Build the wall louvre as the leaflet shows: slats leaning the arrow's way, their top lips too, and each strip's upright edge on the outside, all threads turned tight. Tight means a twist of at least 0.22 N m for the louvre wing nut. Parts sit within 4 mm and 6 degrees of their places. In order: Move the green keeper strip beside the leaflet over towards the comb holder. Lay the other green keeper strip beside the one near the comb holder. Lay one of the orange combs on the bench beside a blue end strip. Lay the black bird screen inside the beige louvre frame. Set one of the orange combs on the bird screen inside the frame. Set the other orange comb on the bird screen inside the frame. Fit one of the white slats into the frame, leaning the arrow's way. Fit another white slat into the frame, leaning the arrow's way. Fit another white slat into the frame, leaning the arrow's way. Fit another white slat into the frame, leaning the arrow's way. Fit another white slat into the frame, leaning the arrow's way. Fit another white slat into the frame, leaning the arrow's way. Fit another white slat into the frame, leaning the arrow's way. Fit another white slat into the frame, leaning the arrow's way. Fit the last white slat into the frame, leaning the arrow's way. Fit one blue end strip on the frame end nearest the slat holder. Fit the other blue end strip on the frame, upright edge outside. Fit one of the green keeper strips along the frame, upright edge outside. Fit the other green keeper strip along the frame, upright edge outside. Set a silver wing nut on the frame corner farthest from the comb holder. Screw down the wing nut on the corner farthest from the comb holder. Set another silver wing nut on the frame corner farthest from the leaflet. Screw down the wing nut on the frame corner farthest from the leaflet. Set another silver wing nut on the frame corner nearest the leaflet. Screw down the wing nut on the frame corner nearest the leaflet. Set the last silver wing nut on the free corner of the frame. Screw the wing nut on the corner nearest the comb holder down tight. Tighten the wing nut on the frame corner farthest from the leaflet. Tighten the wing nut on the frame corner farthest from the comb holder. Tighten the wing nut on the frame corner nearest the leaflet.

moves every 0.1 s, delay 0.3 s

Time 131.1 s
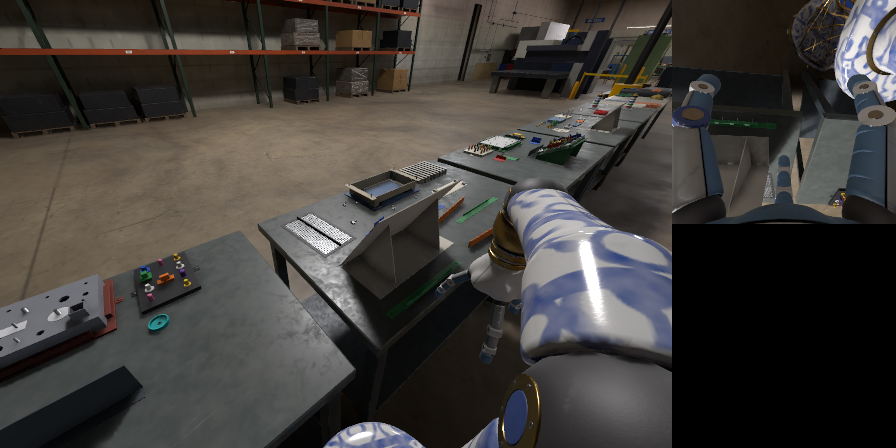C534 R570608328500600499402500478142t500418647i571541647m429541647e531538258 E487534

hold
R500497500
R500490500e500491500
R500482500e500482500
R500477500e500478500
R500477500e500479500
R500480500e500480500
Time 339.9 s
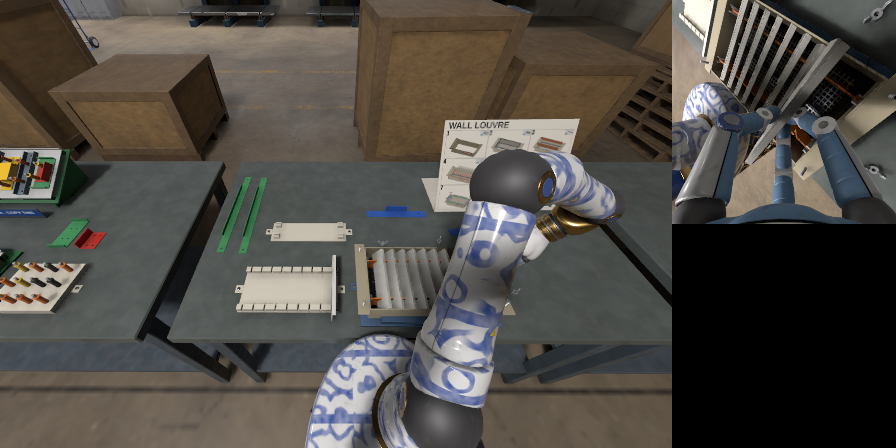C549 R596641340438578500578562499001t500487646i504503646m493503646e564563320 E500549

R495508500
R498502500500500500500
hold
hold
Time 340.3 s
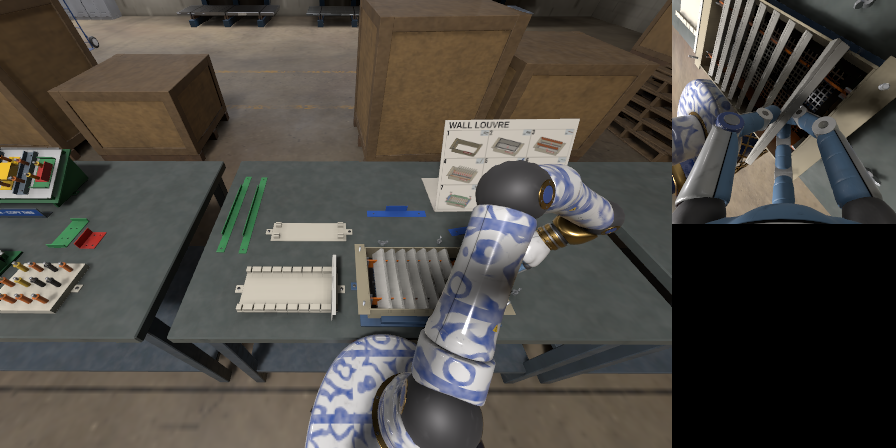C549 R597649340437577500577563499001t500487646i504503646m493503646e565565322 E500549

R499502502498497502500
R498505503495494504500
R496508503496495503500
R494510501
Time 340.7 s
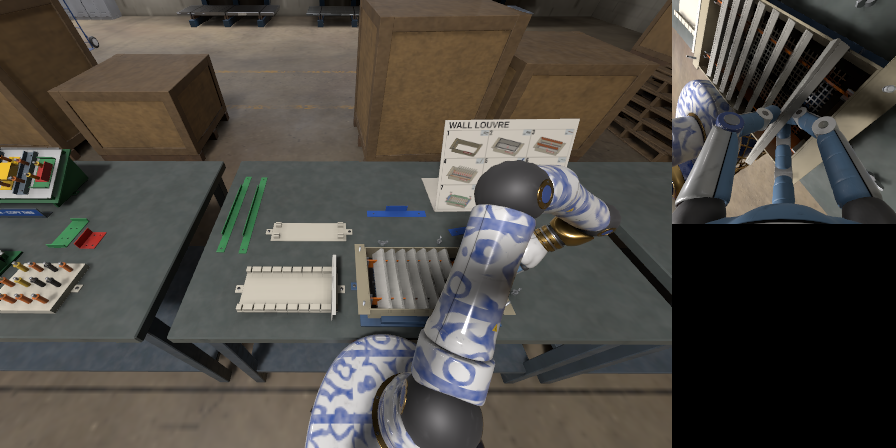C549 R596649341436577498577564500001t500487646i504503646m493503646e566566323 E500549

R493511500
R494511500
R495510500
R495508500
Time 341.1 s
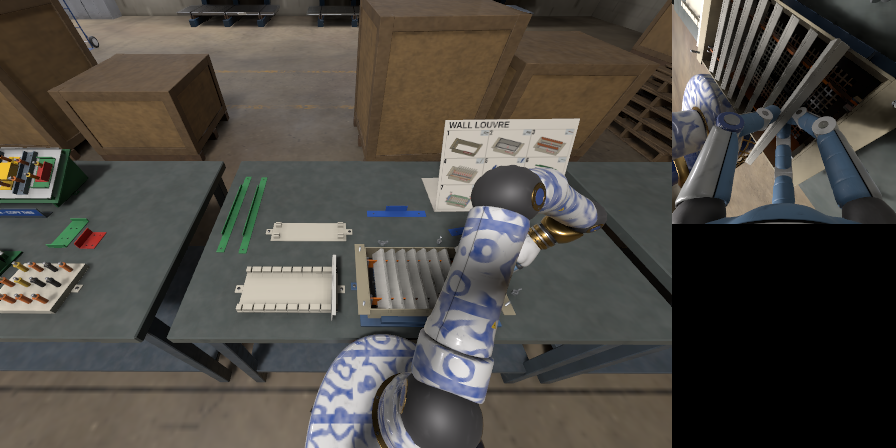C549 R595653341434575492575566501001t500487646i504503646m493503646e566570325 E500549

R495507500
R496506500
R498504500
hold
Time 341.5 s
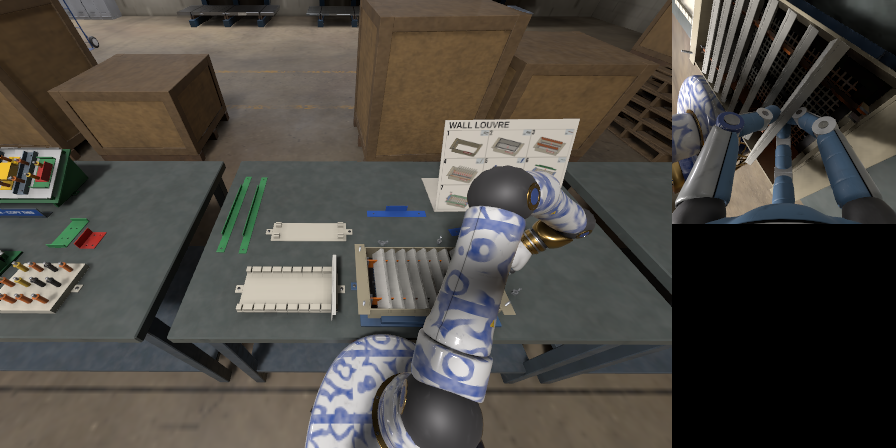C549 R592657341434575493575566501001t500487646i504503646m493503646e565570326 E500549

hold
hold
Rt500506497i491495495m508496495
Rt500501500i499500500m501500500
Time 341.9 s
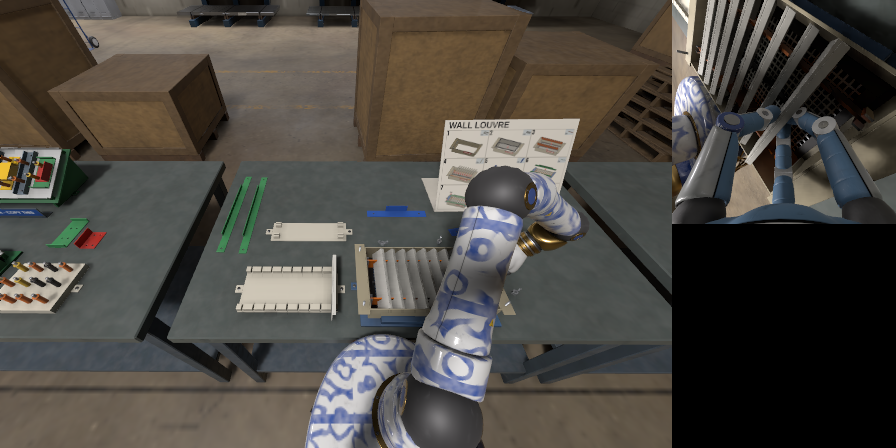C549 R591659341434575493575566501001t500487646i504503646m493503646e565571326 E500549

Rt500499500i501500500m499500500
Rt500498500i501501500m499500500
Rt500498499i502501499m499501499
Rt500498499i502501499m498501499
Rt500492500i511506500m491506500
Rt500489501i515508500m486508500
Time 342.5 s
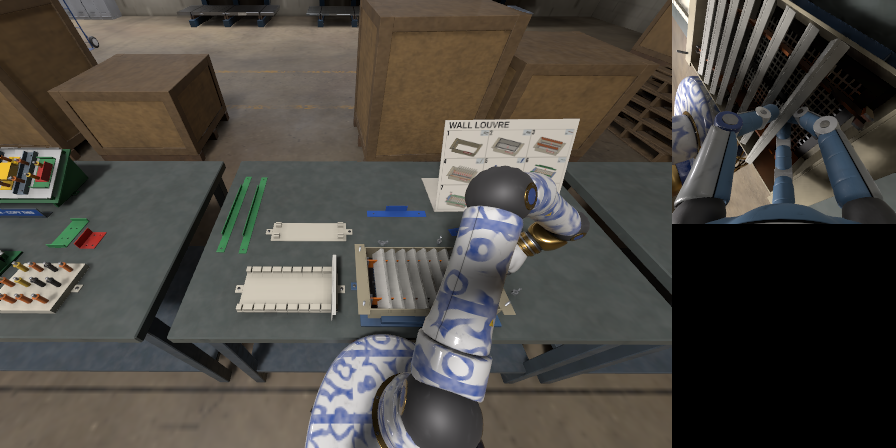C549 R591659341434575493575566501006t500484646i506504647m491504647e565571326 E500549

Rt500493501i512507500m487508500
Rt500498500m493504500
Rt500501500m499501500
Ri501500500
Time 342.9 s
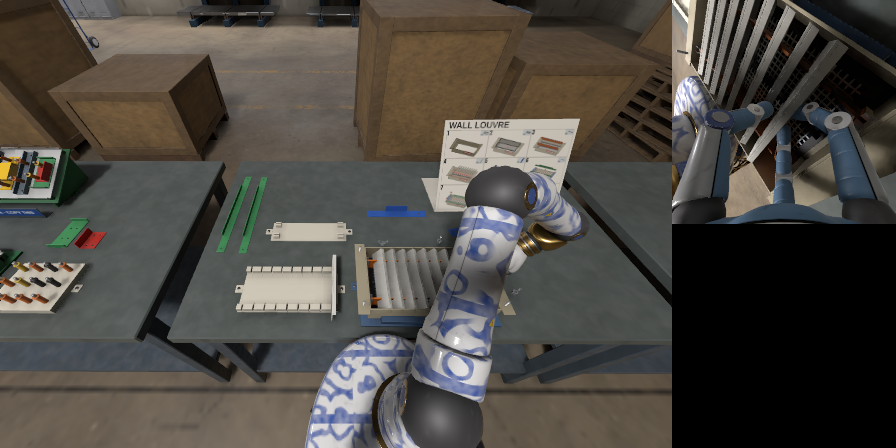C549 R591659341434575493575566501032t500475647i519512646m479512646e565571326 E500549

R504497500
R510492501
R514487501
R513484501
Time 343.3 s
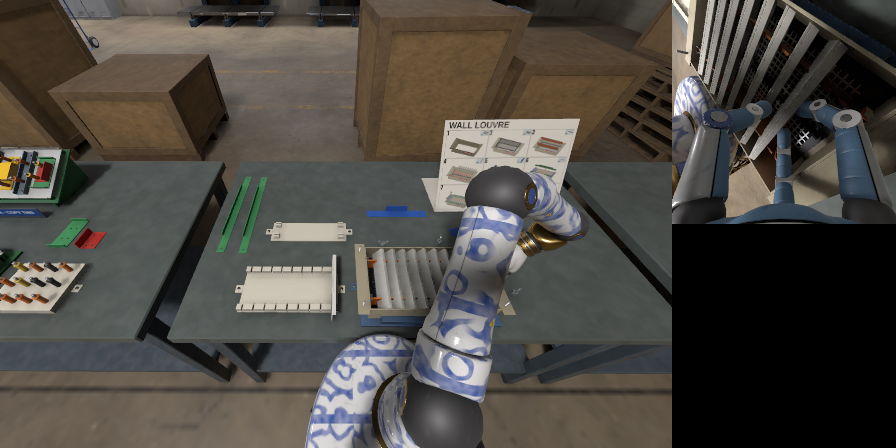C549 R592658341434575493575566501033t500476647i521513646m479512646e566571326 E500549

R506479501e498494497
R494471500500500498500e485483494
R473474500500500493500e464468489
R450490498501501487500e441459483
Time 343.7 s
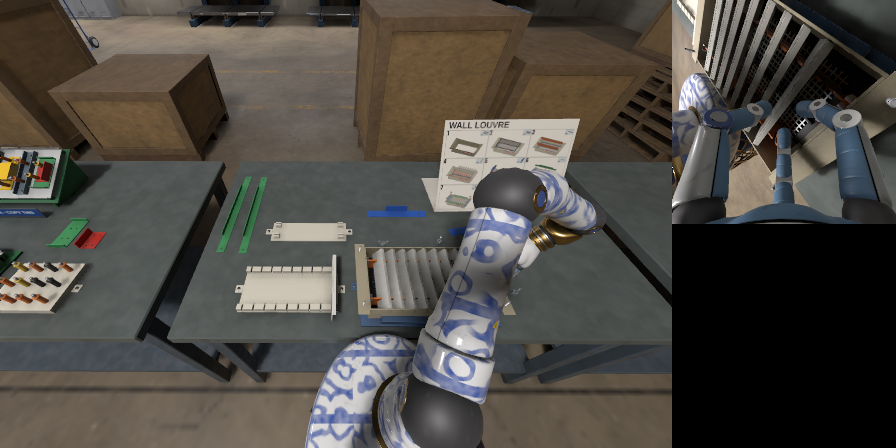C549 R596650342435575493575566501033t500476647i521512646m479512646e567570324 E500549

R434502498501501483500
R429506497500501481500
R430507497500500481500
R430507498501500482500e448471446
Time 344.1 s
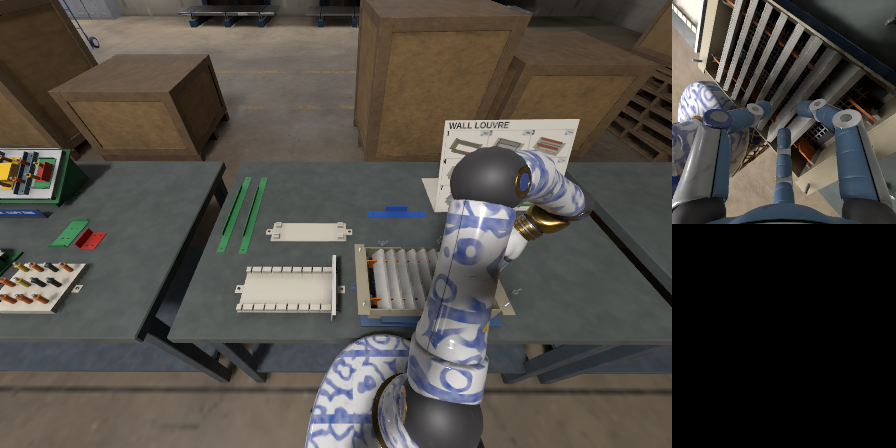C549 R574647341452587494587549501033t500476647i521512646m479512646e545554317 E500549

R429507498501500482500e457478444
R428507497501500482500e463485447
R428507497502501482500e462494455
R427508498502501482500e454504464
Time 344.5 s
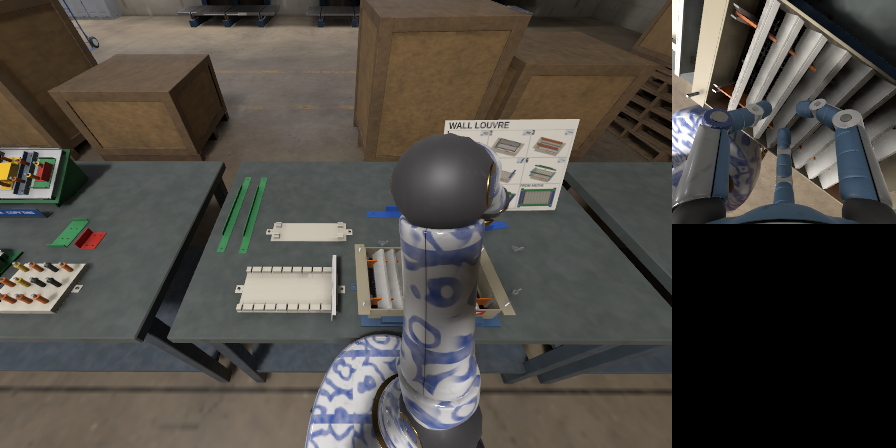C549 R549650340475597496597526500033t500476647i521512646m479512646e522540294 E500549

R429508498501500482500
R433508497501500483500
R444509496501500487500
R460512497501500491500
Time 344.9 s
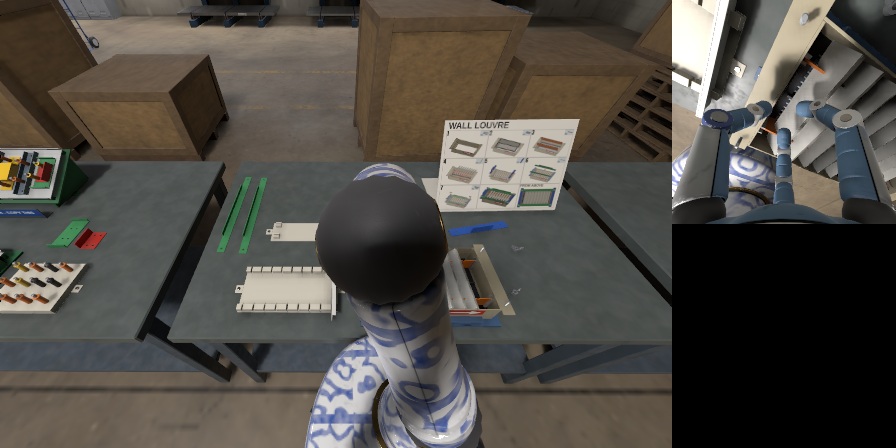C549 R516654339506600498600494500033t500476647i521512646m479512646e501542278 E500549

R476515499501501495500
R487516500500500498500
R494516500500500499500
R498515500
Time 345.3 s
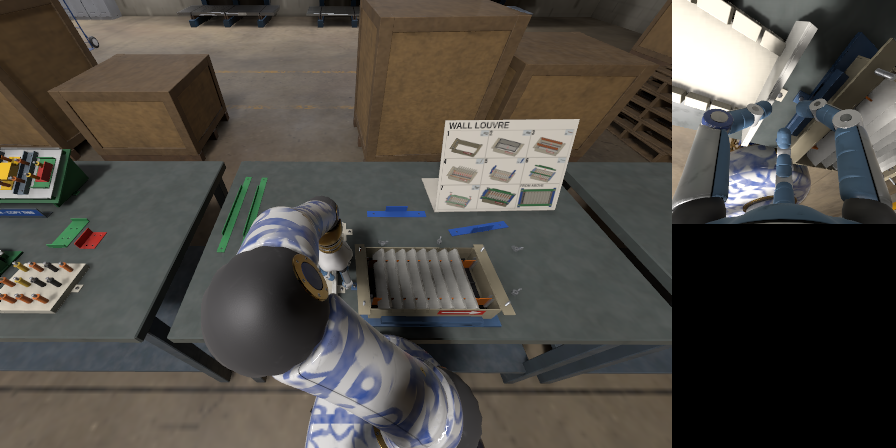C549 R501659339520598500598480499033t500476647i521512646m479512646e484552271 E500549

R500510499
R501504500
hold
R500500500
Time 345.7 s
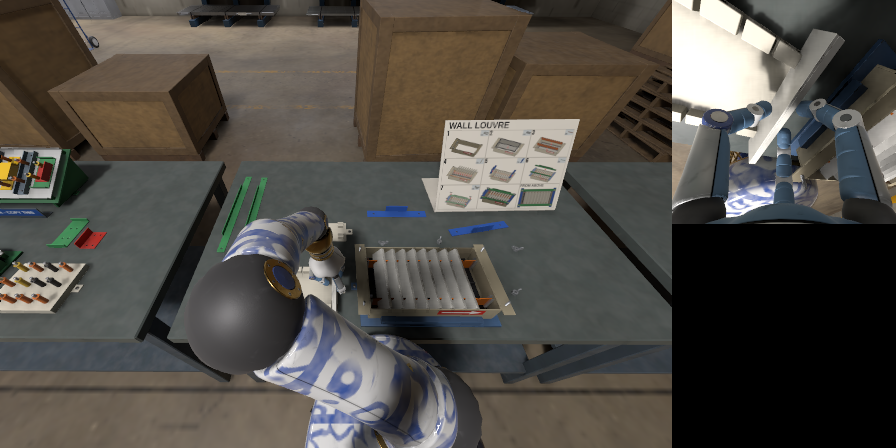C549 R500665339520598500598480499033t500476647i521512646m479512646e481555273 E500549

hold
R500500500500500501500t500505500i496498500m503498500
R499500500500500502500
R499500500500500502500t500505500i496498500m503498500
R500500500500500502500t500505500i496497500m503498500
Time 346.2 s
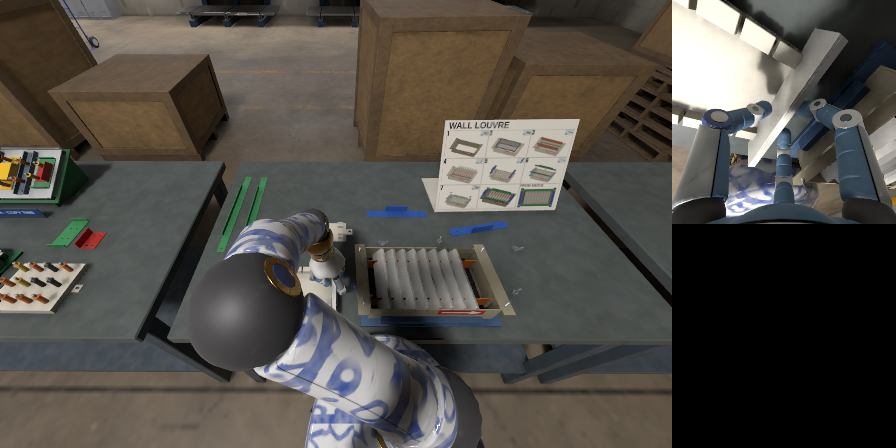C549 R500665339520598500598480499031t500477647i520512646m479512646e481555274 E500549

R500500500500500504500t500505500i496497500m503498500
R500501500500500508500t500505500i496497500m503498500
R501501500500500511500t500505500i496498500m503498500
R501500501500500512500t500500499i495497500m503498501
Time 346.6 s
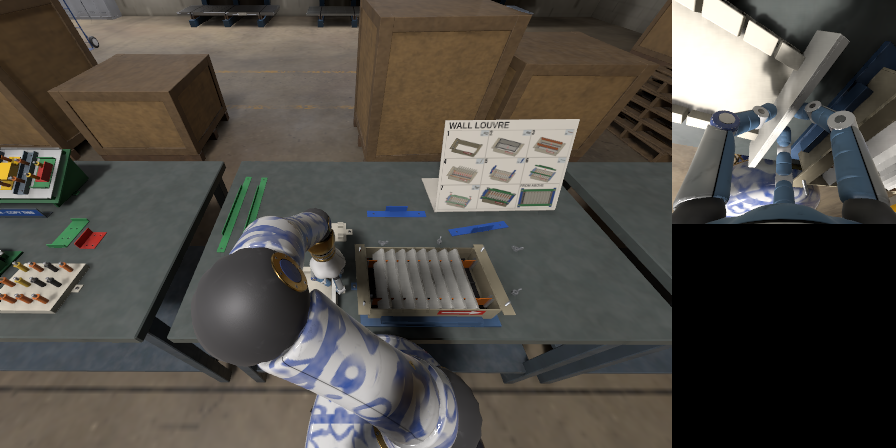C549 R499665339516599500599484499019t500484647i515509647m483510646e483553275 E500549

R501500500500500512500t500499500i495497500m504498501
R502500500500500513500i495497500m504498500
R502500500500500512500i495497499m505497499
R502500501500500510500i495497500m505497500
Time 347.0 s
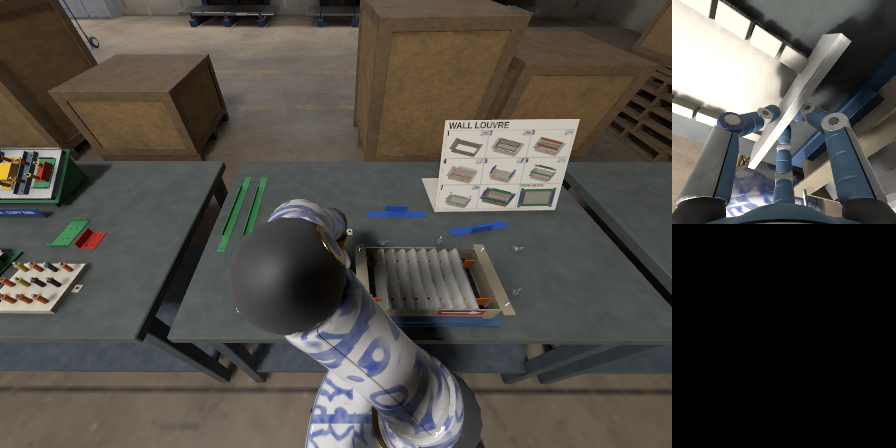C549 R499666339499600500600501499012t500486646i511506647m486508647e492548280 E500549

R501495500500500508500i496497500m505497500
R501486500m504497500
R500474499t500502499i497498498m502499498e512490484
R499463499t500507497i491495495m508496495e517487477
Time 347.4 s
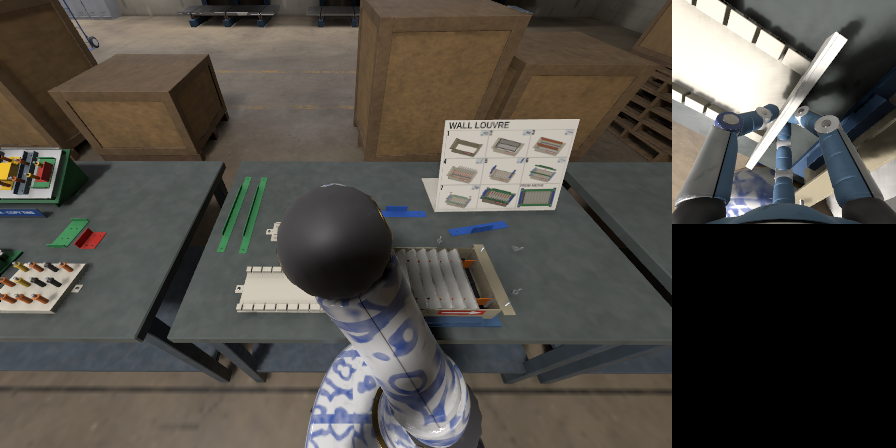C549 R499664339482598500598518499005t500485647i506503648m492505647e501544284 E500549

R500454500t500512494i486492490m514493491e526484474
R501449500t500514493i483491488m517491489e535484475
R516457500500500501500
R542474501500500503500
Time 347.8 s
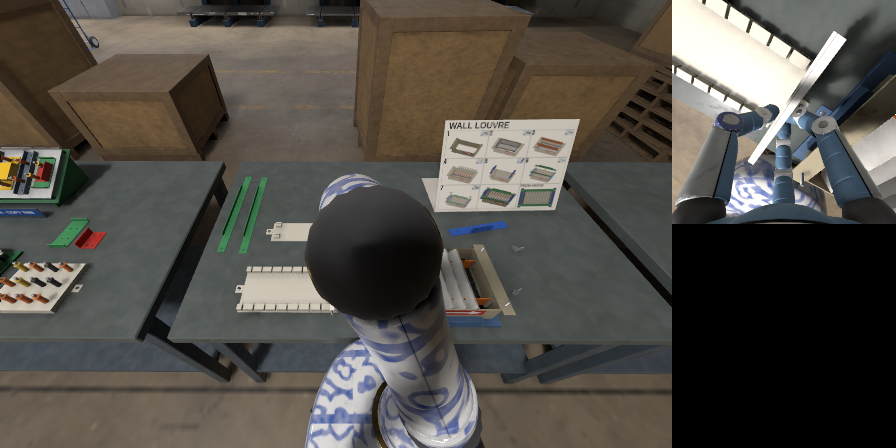C549 R499647339482598500598518499001t500487646i505502647m493503646e510538275 E500549

R562488502499500504500
R569496502499500504500
R570499501500500504500
R570500501500500504500
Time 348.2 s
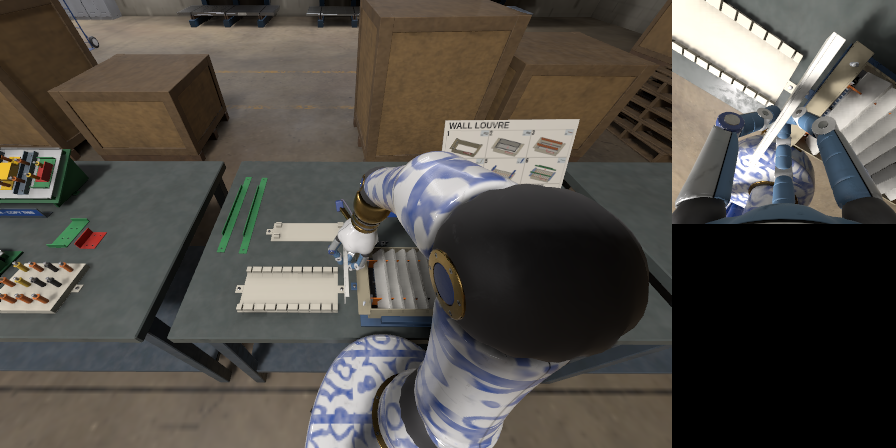C549 R518637339477597500597523499001t500487646i504503647m494503646e531533270 E500549

R571501502500499504500
R571502503500499504500
R571502502500500505500
R571502501500500505500
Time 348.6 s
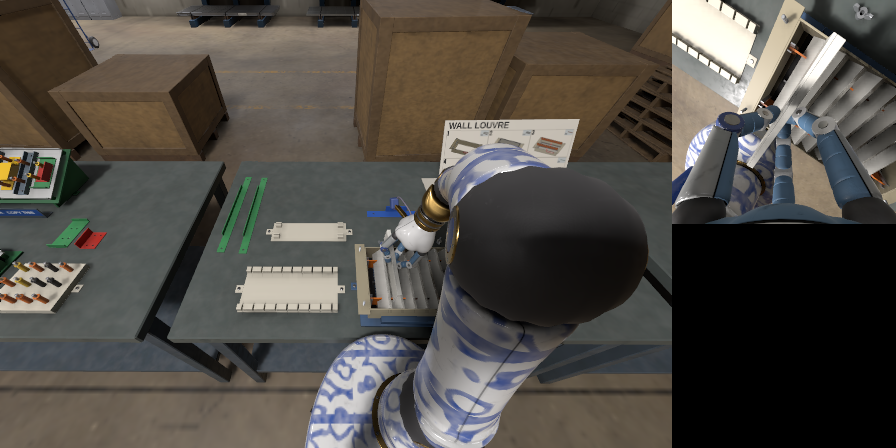C549 R544637339470595500595530499001t500487646i504503647m494503646e528535279 E500549

R571502501500500504500
R571501501500500504500e538529549
R567502500500501504500
R560503500500501504500
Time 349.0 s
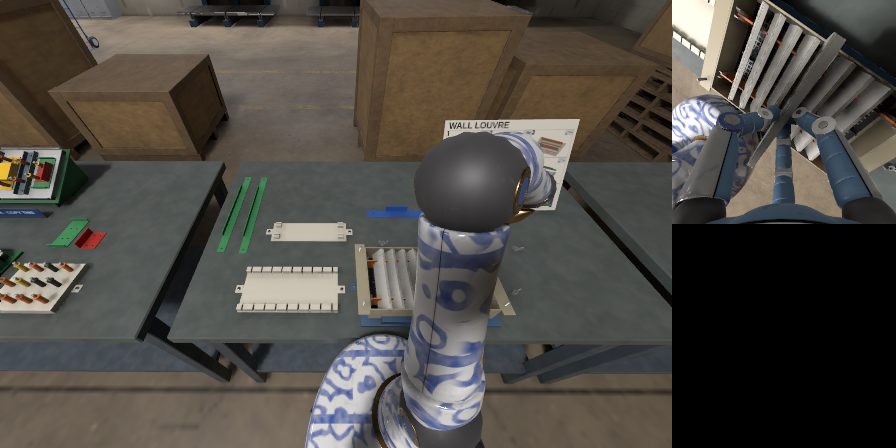C549 R574638340462593500593538500001t500487646i504503647m494503646e535544303 E500549

R545508500500500503500
R526517500
R510521500500501500500
R500518500
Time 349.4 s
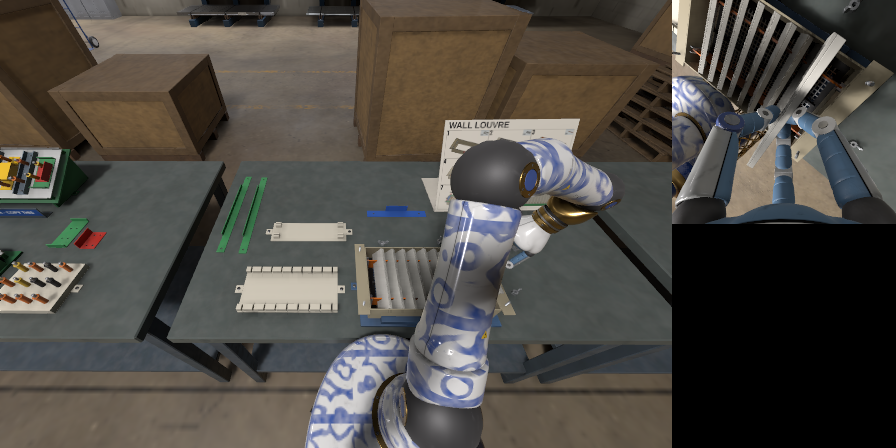C549 R601640340456590499590544500001t500487646i504503647m494503646e554556317 E500549

R498512500
R498505500
hold
hold
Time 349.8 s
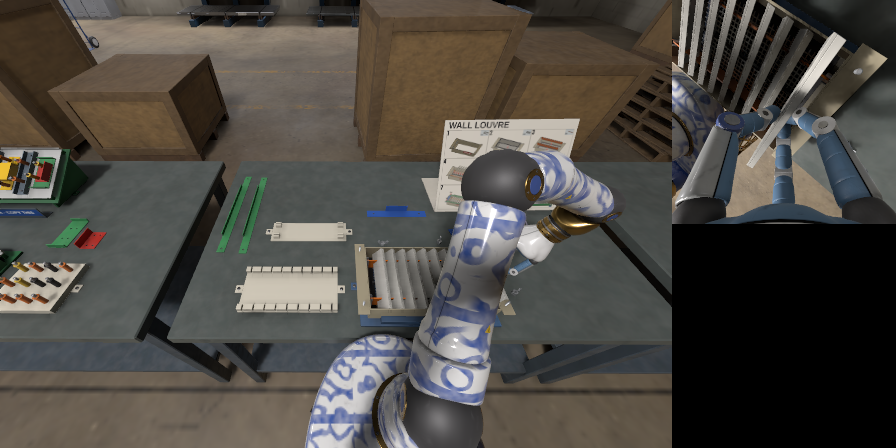C549 R601647340455590500590545499001t500487646i504503647m494503646e557560320 E500549

R499504501498500503500
R498509502496500506500
R498512502
R497512500
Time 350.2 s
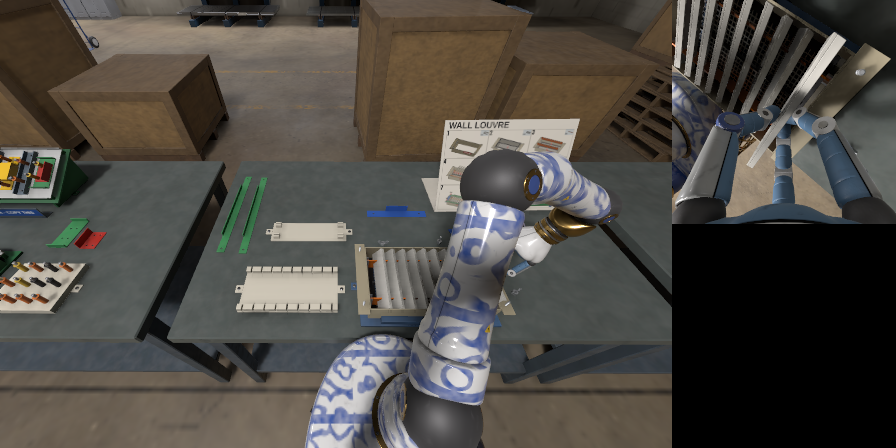C549 R601648340454589499589546498001t500487646i504503647m494503646e558560321 E500549

R496511499500500500500
R497510500e498506506
R497509500
R498507500
